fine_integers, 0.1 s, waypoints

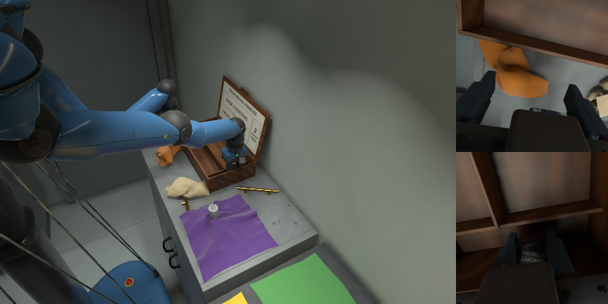R 639 5 48, -1 0 -100, 100 -4 -1, 35. L 483 258 127, 0 0 -100, 0 -100 0, 94. Base. Camera 189 -724 880, 38 66 -65, 87 -50 0
63875,452,4792,-22663,-21682,43,3513,48261,25754,12747,31414,0,-13,9400,0,0,0

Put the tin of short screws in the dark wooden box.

63832,436,4747,-22662,-21692,27,5613,48225,25728,12809,31416,0,-4,9400,10,-1,0
